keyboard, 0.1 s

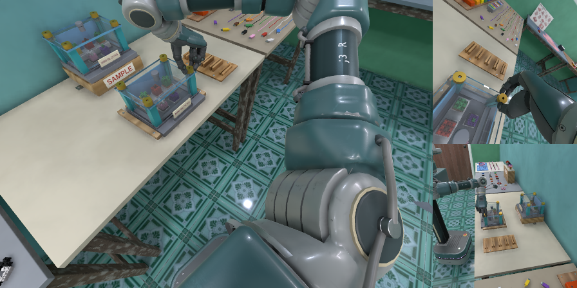R -82 334 495, -2 100 0, 65 1 76, 18, tips 14 29 124, 23 62 125, 6 63 124, -10 43 57, -22 41 52. Base. Head -41 57. Camera 454, 0 84 55, 100 0 0

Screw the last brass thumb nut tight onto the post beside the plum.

> e7 x15 little 0 0 -1
